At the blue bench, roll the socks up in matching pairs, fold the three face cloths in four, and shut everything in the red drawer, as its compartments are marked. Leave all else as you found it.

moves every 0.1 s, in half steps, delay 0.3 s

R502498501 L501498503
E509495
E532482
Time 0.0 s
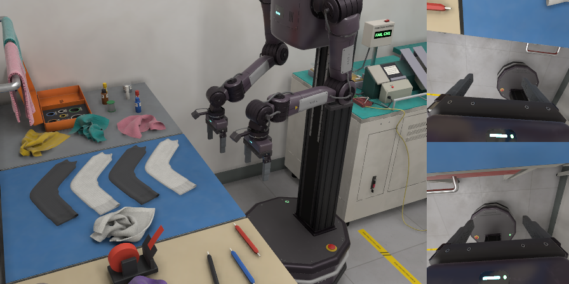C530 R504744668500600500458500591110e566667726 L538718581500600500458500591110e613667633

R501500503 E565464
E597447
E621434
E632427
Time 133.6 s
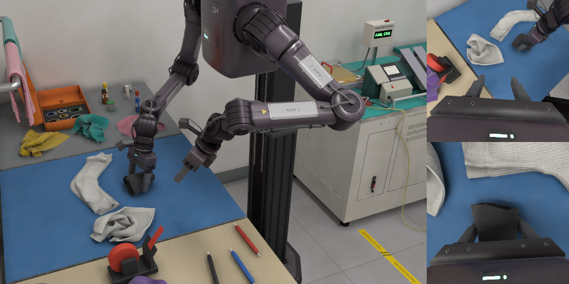C530 R436737587480597484436500577078e475669680 L479693538446582519534500594059e590638535

R501498503499500502497
R501498503
hold
hold
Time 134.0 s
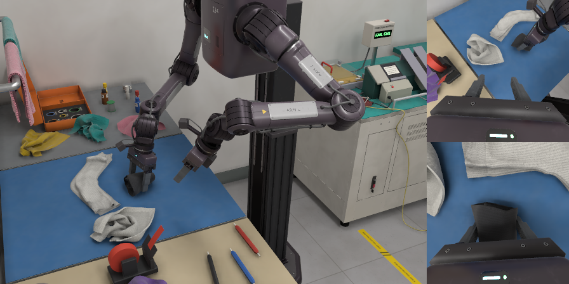C530 R436738587480597484436500577072e474669681 L479693538446582519534500594059e590638535

R499500502500500500497
hold
R501498503500500500497
hold
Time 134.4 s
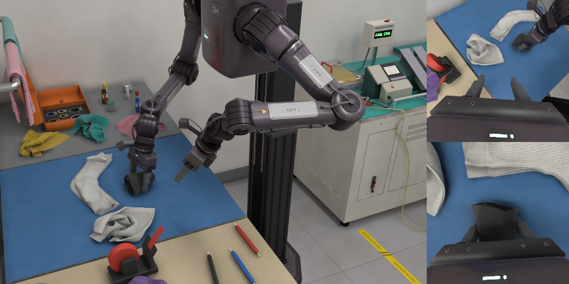C530 R436738587480597484436499577069e474669681 L479693538446582519534500594059e590638535

R501498503500500500497
hold
R502498501498500499497
hold
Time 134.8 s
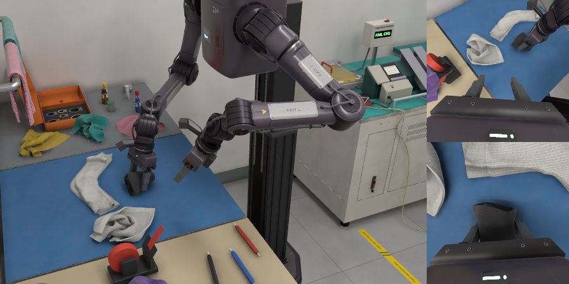C530 R436738587480597484436499577063e474669681 L479693538446582519534500594059e590638535

R501500503500500500497
hold
hold
hold
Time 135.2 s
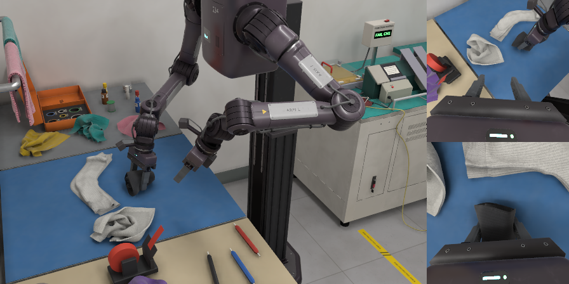C530 R436737587480597483436500577057e474669681 L479693538446582519534500594059e590638535

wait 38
R501498503500500500497
hold
hold
hold
R502500501500500500497
hold
R499498502500500500497
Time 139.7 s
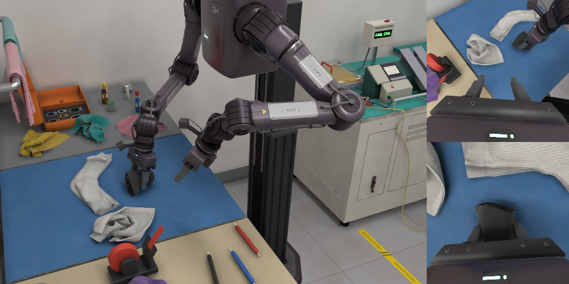C530 R436737587480597484436500577055e474669681 L479693538446582519534500594059e590638535

R499498502
R501500503498500499497
hold
R501498503500500500497
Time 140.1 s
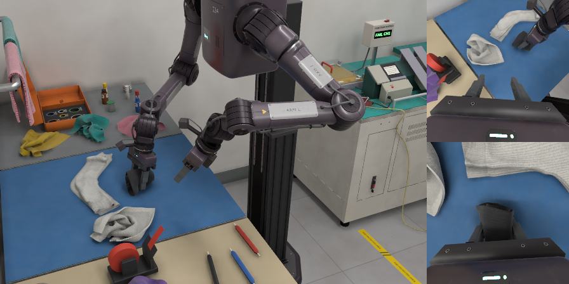C530 R436737587480597484436499577049e474669680 L479693538446582519534500594059e590638535

hold
R502500501499500502497
R502500501
R499498502500500500497
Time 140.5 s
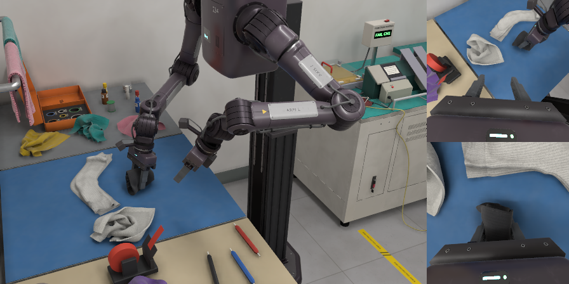C530 R436737587480597484436500577044e475669680 L479693538446582519534500594059e590638535

hold
hold
hold
hold
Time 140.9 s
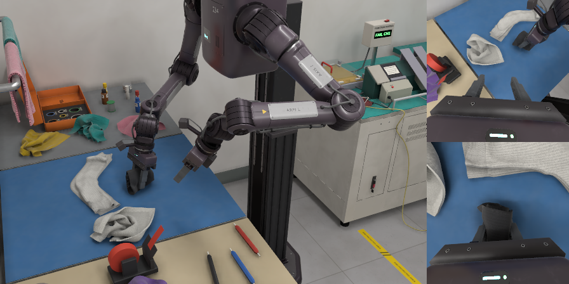C530 R436737587480597484436500577038e474669680 L479693538446582519534500594059e590638535

hold
R501500503500500500503
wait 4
R501498503500500500497
hold
hold
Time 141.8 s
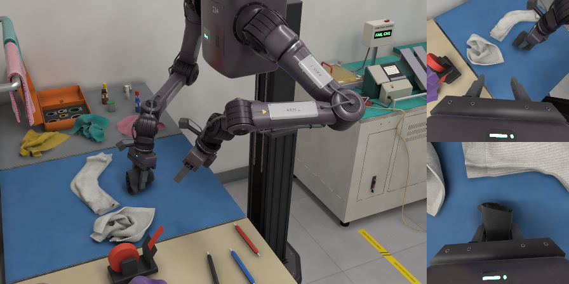C530 R436737587480597484436500577041e474669680 L479693538446582519534500594059e590638535

R502500501
hold
hold
hold
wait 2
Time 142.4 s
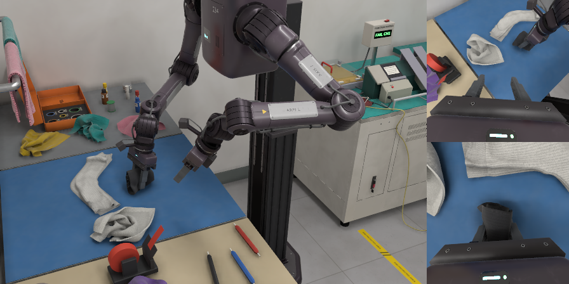C530 R436737587480597484436499577039e474669680 L479693538446582519534500594059e590638535

hold
R499500502500500500497
hold
hold
R501498503
R501498503498500499497
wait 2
R502500501
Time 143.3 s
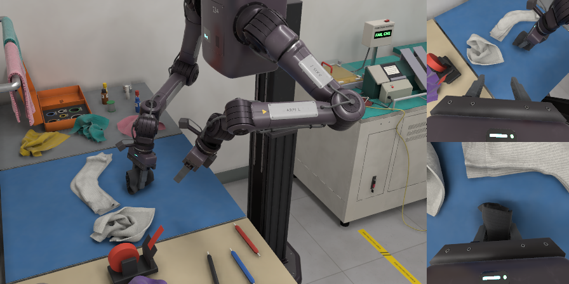C530 R436737587480597484436500577033e475669680 L479693538446582519534500594059e590638535

R502500501499500502497
hold
R501500503500500500497
hold
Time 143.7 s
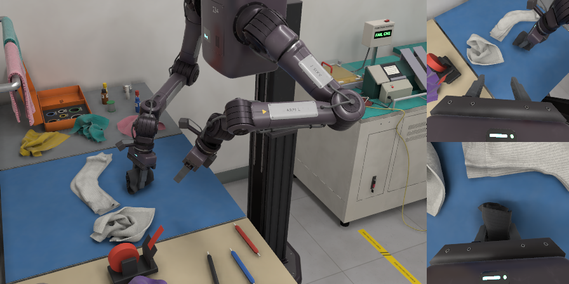C530 R436737587480597483436500577031e474669680 L479693538446582519534500594059e590638535

hold
hold
R502490505
R501470512
R504458520
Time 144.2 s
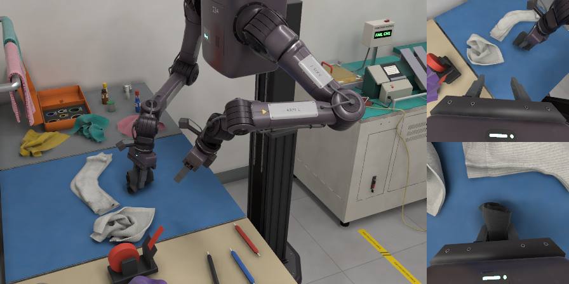C530 R436737587480597483436500577029e474669680 L479693538446582519534500594059e590638535

R508456526
R509466533500502500500
R509482542498506499500
R510496553496508498500
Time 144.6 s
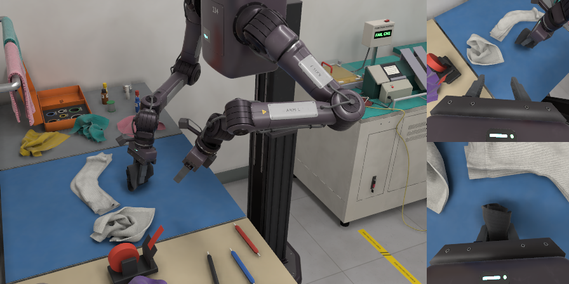C530 R437731590480597483436500577028e478669684 L479693538446582519534500594059e590638535

R512500568496510498500
R514500578498510499500
R517500586498510499500
R516500592496510498500
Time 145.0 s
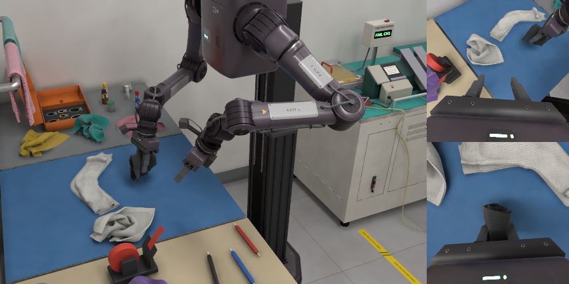C530 R439728600480596483439502579028e485668694 L479693538446582520534500594059e590638535

R516500596496510498500e543466573
R517500594498510499500e537460571
R516502592499510497500e538456564
R516502587497510496500e537454557
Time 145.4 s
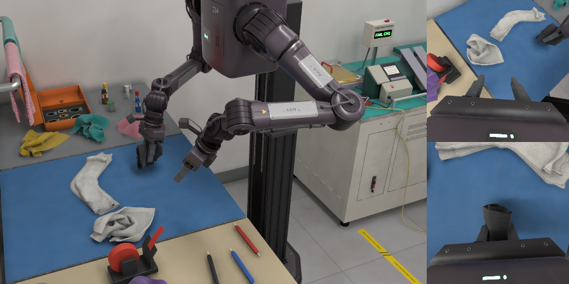C530 R442728619480596482446504584028e494662710 L479693538446582520534500594059e590638535

R515502580496510498500e532452553
R512502568498510499500
R508502553498510499500
R506506538498508499500
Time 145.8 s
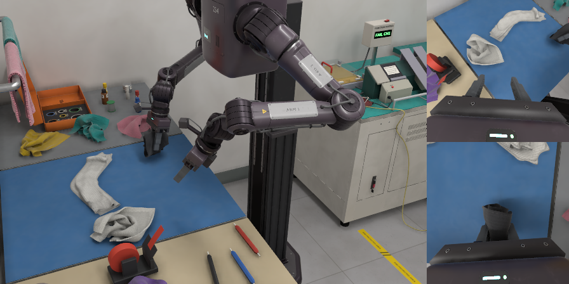C530 R446728639480596482452507588028e502651724 L479693538446582519534500594059e590638535

R506512529
R504520524
R504528520
R503532517
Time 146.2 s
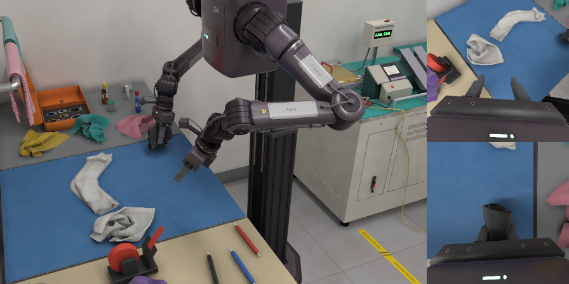C530 R448729650480596481458509590028e506645729 L479693538446582519534500594059e590638535

R503528512
R502518510
hold
hold
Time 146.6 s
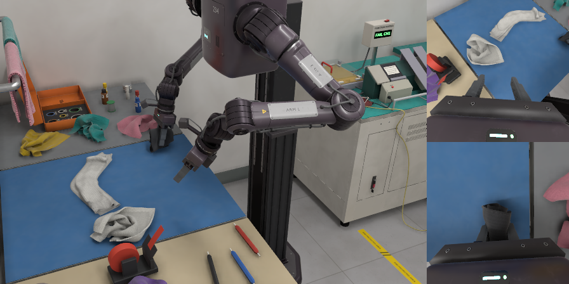C530 R448735654480596482458509590028e505644730 L479693538446582519534500594059e590638535

R502500501
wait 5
R502500501500500500514
hold
hold
hold
hold
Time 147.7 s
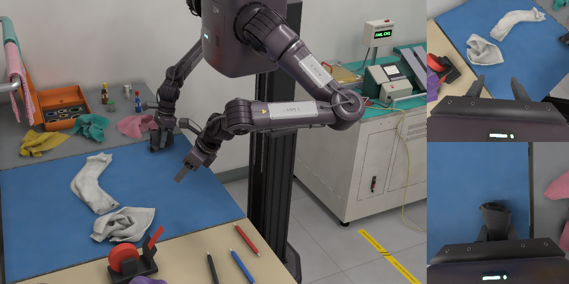C530 R448737654480596481458509590028e505644730 L479693538446582519534500594059e590638535

hold
R500500500500500500515
hold
hold
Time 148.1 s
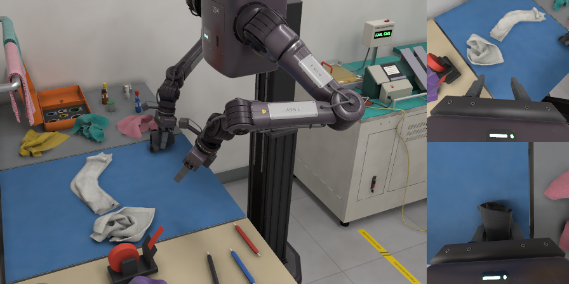C530 R448737654480596482458508590042e505644730 L479693538446582519534500594059e590638535

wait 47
R502498501500500500514
hold
hold
hold
hold
hold
